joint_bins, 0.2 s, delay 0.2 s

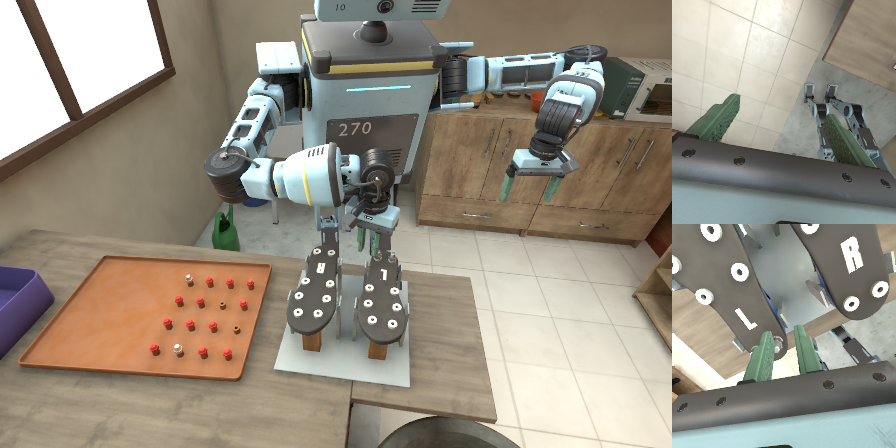R joints 87 28 -78 106 77 -99 113, 423 -94 186, 0 -2 -100, -60 -80 1, 25. L joints 130 68 -118 122 97 -83 40, 377 331 249, 0 0 -100, -20 -98 0, 100. Torso joints 495. Base. Camera 1040 -307 768, -77 17 -62, 20 98 1

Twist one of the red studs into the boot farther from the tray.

128 144 130 126 129 131 81 57 128 128 128 128 128 128 128 232 128 128 128 128
